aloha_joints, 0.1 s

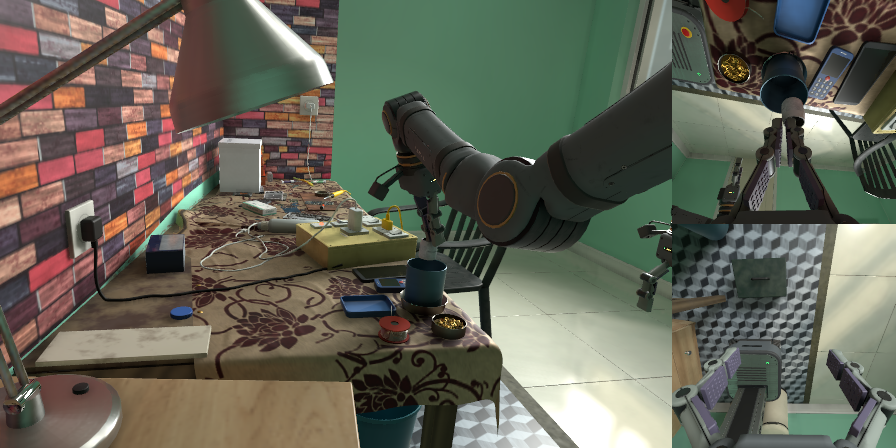R joints 22 0 81 0 -103 0, 531 -216 25, 0 0 -100, 0 -100 0, 106. L joints 42 13 66 32 -104 -74, 625 237 147, 10 -36 -93, 97 26 0, 4. Torso joints 676. Camera -125 574 381, 94 -19 -27, -18 -98 5
[0.738, 0.228, 1.155, 0.567, -1.811, -1.293, 0.04, 0.379, -0.001, 1.414, -0.003, -1.792, 0.000, 1.00, 0.676]

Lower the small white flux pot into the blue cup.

[0.706, 0.220, 1.080, 0.554, -1.717, -1.342, 0.00, 0.380, -0.002, 1.414, -0.003, -1.792, 0.000, 1.00, 0.676]
